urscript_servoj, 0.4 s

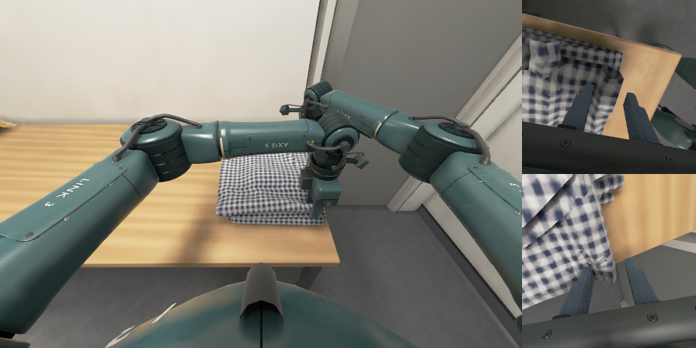R joints 86 15 -85 46 -108 69 -57, 707 -155 906, 41 1 -91, 91 0 41, 41. L joints 87 -8 -89 77 -93 91 -4, 396 -131 901, -1 1 -100, -100 0 1, 40. Torso joints 345. Base. Head 0 43. Camera 112 0 1278, 73 0 -68, 0 -100 0
servoj([1.4944, 0.2679, -1.4835, 0.8058, -1.8903, 1.2041, -0.9985]) # right
rq_move(161) # right
servoj([1.5221, -0.1454, -1.5521, 1.3468, -1.6161, 1.5936, -0.0747]) # left
rq_move(163) # left
set_torso([0.345])
set_base([0.000, 0.000, 0.0000])
set_head([0.0014, 0.7519])

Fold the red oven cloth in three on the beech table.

servoj([1.5507, 0.3186, -1.4662, 0.8847, -1.8666, 1.2713, -0.9840]) # right
servoj([1.5866, -0.1678, -1.4970, 1.3281, -1.5656, 1.6520, -0.0694]) # left
